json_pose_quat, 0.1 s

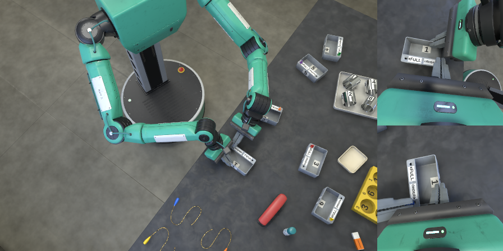R 758 -49 29, 57 17 -81, 30 -96 0, 2. L 716 7 72, 18 -59 -79, -96 -30 1, 1. Base. Camera 995 -330 1282, -35 17 -92, 55 83 -5
{"right": {"position": [0.758, -0.049, 0.029], "rotation": [0.046, -0.940, -0.143, -0.308], "gripper": 0.002}, "left": {"position": [0.716, 0.007, 0.072], "rotation": [0.195, 0.762, -0.561, 0.260], "gripper": 0.001}, "base": [0.000, 0.000, 0.000]}

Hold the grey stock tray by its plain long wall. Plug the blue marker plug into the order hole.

{"right": {"position": [0.758, -0.049, 0.027], "rotation": [0.045, -0.940, -0.143, -0.307], "gripper": 0.000}, "left": {"rotation": [0.196, 0.761, -0.561, 0.259], "gripper": 0.000}}
